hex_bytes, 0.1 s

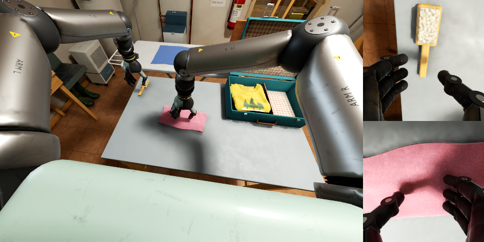R 10 539 370, -2 100 0, -96 -2 27, 58, tips 0 -38 145, 23 37 147, 0 37 146, -23 37 146. L -259 500 582, -1 100 0, 99 1 -17, 44, tips 0 31 145, 23 -31 147, 0 -31 147, -23 -31 147. Base. Head 8 58. Camera 574, 0 85 53, 100 0 0

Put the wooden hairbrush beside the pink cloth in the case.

80080081B800800800897800800800800800800800800800800800800802804846800800800B0380082680D80080380D80080380D80080380D800800800800800
